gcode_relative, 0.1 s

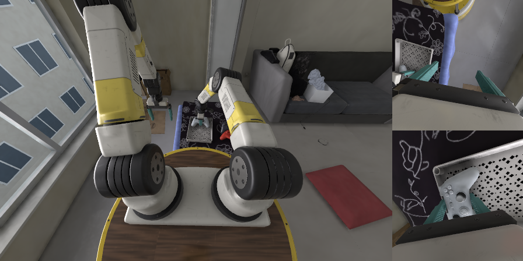R 766 -27 54, 26 -2 -97, -96 7 -26, 67. L 566 234 260, 0 0 -100, 0 100 0, 110. Camera -55 2 840, 67 1 -75, 2 -100 0

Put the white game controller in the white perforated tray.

T1 G91 G1 X0.0 Y0.0 Z0.0 A0.0 B0.0 C0.0 S80.3
